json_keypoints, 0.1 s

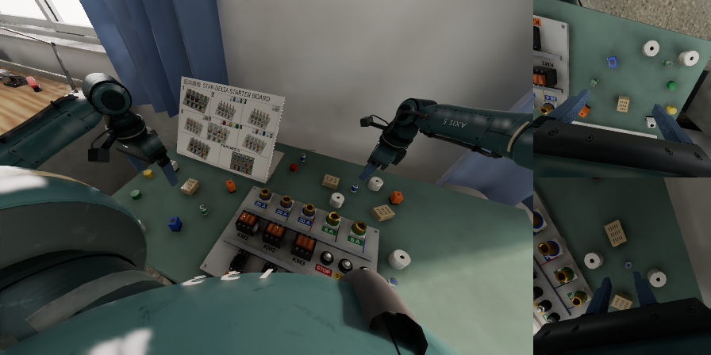R 616 -66 117, 3 16 -99, 98 -20 -1, 39. L 304 447 179, 1 0 -100, 1 100 0, 110. Base. Head 25 47. Camera 102 33 547, 62 29 -73, 42 -91 0
{"right": {"points": [612.4, -85.4, 235.4, 586.9, -60.2, 117.2, 644.3, -71.8, 116.9]}, "left": {"points": [302.9, 446.9, 299.5, 304.8, 511.8, 179.4, 304.1, 381.8, 179.6]}, "base": [0.0, 0.0, 0.000], "head": [0.435, 0.820]}

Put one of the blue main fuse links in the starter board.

{"right": {"points": [624.7, -82.0, 206.2, 604.5, -53.0, 87.8, 660.0, -72.0, 88.3]}, "left": {"points": [303.0, 447.3, 295.8, 304.8, 512.3, 175.8, 304.2, 382.3, 175.8]}}
